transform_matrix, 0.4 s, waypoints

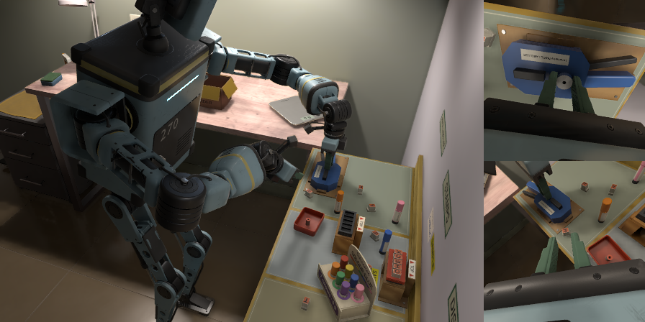R 460 63 1001, 36 67 -65, 88 -48 -2, 23. L 521 273 913, 1 -1 -100, 2 100 -1, 24. Base. Camera 707 -897 1770, -33 73 -59, 91 41 0
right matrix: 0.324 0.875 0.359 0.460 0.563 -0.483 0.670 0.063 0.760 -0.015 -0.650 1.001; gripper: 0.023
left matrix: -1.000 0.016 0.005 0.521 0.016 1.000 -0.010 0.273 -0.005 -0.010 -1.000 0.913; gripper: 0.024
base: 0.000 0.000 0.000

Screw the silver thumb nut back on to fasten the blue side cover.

left matrix: -0.916 0.400 0.005 0.520 0.400 0.916 -0.008 0.274 -0.008 -0.005 -1.000 0.912; gripper: 0.014
